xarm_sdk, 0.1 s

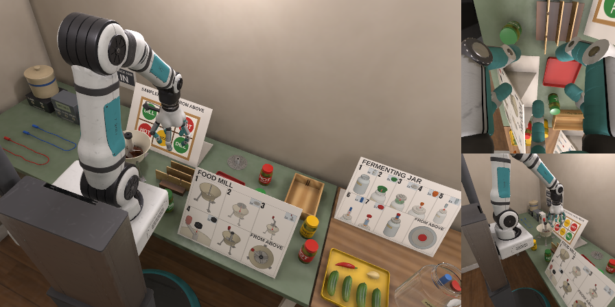R 425 10 1111, 0 -1 -100, 56 -83 1, 75, tips 0 -45 147, 43 -14 146, 27 37 146, -27 37 146, -43 -14 147. Base. Camera -347 -399 1924, 69 16 -71, 32 -94 10
arm.set_servo_cartesian([424.6, 10.0, 1110.6, 179.7, 0.3, 33.9])
arm.set_gripper_position(403)
arm.move_thumb(0.0, -45.3, 146.8)
arm.move_index(43.4, -13.9, 146.3)
arm.move_middle(26.5, 37.2, 146.3)
arm.move_ring(-26.7, 36.9, 146.1)
arm.move_little(-43.1, -13.8, 147.1)
base.move(0.0, 0.0, 0.0)

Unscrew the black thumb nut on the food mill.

arm.set_servo_cartesian([436.0, 66.4, 1111.1, 180.0, 0.0, 16.4])
arm.set_gripper_position(405)
arm.move_thumb(0.0, -45.0, 147.1)
arm.move_index(43.5, -14.0, 146.1)
arm.move_middle(27.0, 37.1, 146.1)
arm.move_ring(-26.7, 37.0, 146.1)
arm.move_little(-42.8, -13.7, 147.0)
base.move(-0.2, -0.1, 0.0)
